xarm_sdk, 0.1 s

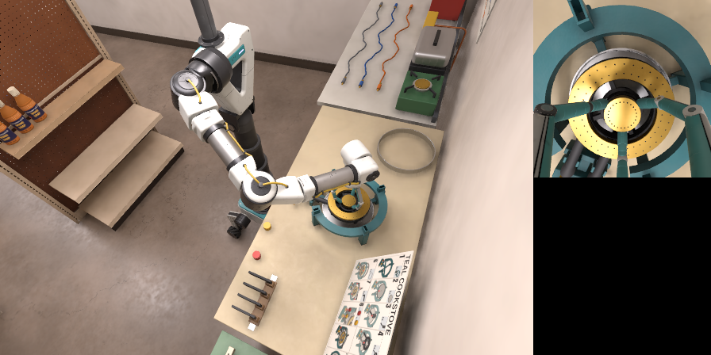R 530 -46 100, 1 -3 -100, 0 -100 3, 49, tips 0 -30 198, 26 16 198, -27 16 199. Base. Camera 724 -667 1222, -41 41 -82, 83 54 -14
arm.set_servo_cartesian([530.5, -46.0, 100.3, 178.5, -0.8, 0.1])
arm.set_gripper_position(236)
arm.move_thumb(0.0, -30.1, 198.1)
arm.move_index(26.2, 15.6, 198.5)
arm.move_middle(-27.0, 16.2, 199.0)
base.move(0.0, 0.0, 0.0)

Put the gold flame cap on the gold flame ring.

arm.set_servo_cartesian([530.5, -45.3, 100.2, 178.6, -0.9, 0.1])
arm.set_gripper_position(166)
arm.move_thumb(0.0, -5.0, 191.5)
arm.move_index(-6.5, -4.6, 186.0)
arm.move_middle(7.3, -5.8, 185.0)
base.move(0.2, -0.1, 0.0)
